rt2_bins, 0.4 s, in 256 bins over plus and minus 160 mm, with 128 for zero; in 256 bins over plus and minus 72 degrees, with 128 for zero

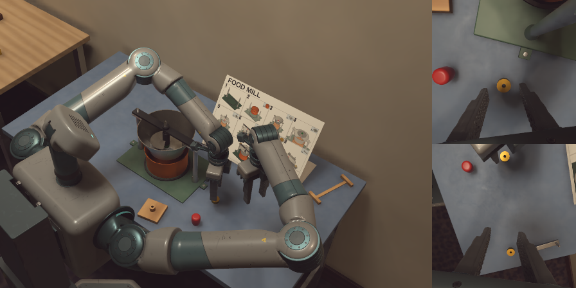R 499 -298 227, 0 0 -100, 96 -26 0, 47. L 523 -114 63, 0 0 -100, 87 50 0, 54. Base. Camera -331 -862 1498, 51 46 -73, 70 -72 4

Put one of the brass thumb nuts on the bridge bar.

0 127 128 128 128 128 128 162 128 127 101 128 128 128 147 128 128 128
